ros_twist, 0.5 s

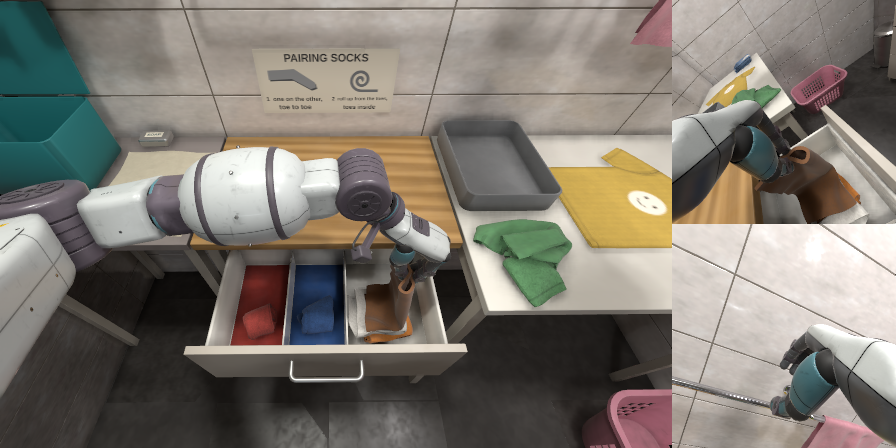R 837 -451 1426, 52 10 -85, 85 -16 50, 52, tips 22 22 153, 30 94 155, 6 94 154. L 501 -152 865, 0 0 -100, 4 100 0, 0, tips 22 -43 154, 30 -65 155, 6 -63 154. Base. Head 0 52. Camera 205 0 1403, 62 0 -79, 0 -100 0

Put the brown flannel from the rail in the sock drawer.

right_twist: {linear: {x: 0.000, y: 0.000, z: 0.000}, angular: {x: 0.00, y: 0.00, z: 0.00}}
right_gripper: {position: 0.053}
right_thumb: {thumb_x: 0.000, thumb_y: 0.000, thumb_z: 0.000}
right_index: {index_x: 0.000, index_y: 0.000, index_z: 0.000}
right_middle: {middle_x: 0.000, middle_y: 0.000, middle_z: 0.000}
left_twist: {linear: {x: 0.000, y: -0.004, z: -0.025}, angular: {x: 0.00, y: 0.00, z: 0.02}}
left_gripper: {position: 0.000}
left_thumb: {thumb_x: 0.000, thumb_y: 0.000, thumb_z: 0.000}
left_index: {index_x: 0.000, index_y: 0.000, index_z: 0.000}
left_middle: {middle_x: 0.000, middle_y: 0.000, middle_z: 0.000}
cmd_vel: {linear: {x: 0.000, y: 0.000}, angular: {z: 0.000}}
head: {pan: 0.00, tilt: 0.00}
